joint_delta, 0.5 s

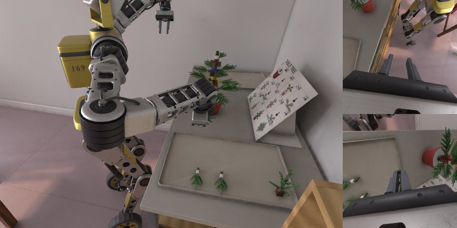R joints 106 99 -112 125 108 -63 44, 332 -308 942, 20 49 -85, 35 77 53, 8. L joints 126 8 116 67 -134 -111 5, 397 431 1109, -20 -46 -87, -92 40 1, 36. Torso joints 402. Base. Camera 58 -858 1376, 24 79 -56, 96 -29 1

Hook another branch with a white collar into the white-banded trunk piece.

R508367551478480484213492 L500500500499500500500500 B500500500
